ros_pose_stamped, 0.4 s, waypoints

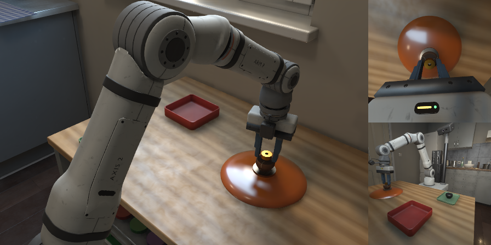R 598 -55 841, 1 0 -100, 28 -96 0, 35. Base. Camera -74 -399 1404, 61 58 -54, 69 -73 0
pose: {position: {x: 0.5983, y: -0.0554, z: 0.8409}, orientation: {x: -0.990, y: -0.140, z: -0.004, w: 0.001}}
gripper: {position: 0.0350}
base: {forward: 0.0000, left: 0.0000, turn_left: 0.000}

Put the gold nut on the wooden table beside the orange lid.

pose: {position: {x: 0.5981, y: -0.0556, z: 0.8407}, orientation: {x: -0.999, y: -0.048, z: -0.004, w: 0.002}}
gripper: {position: 0.0150}
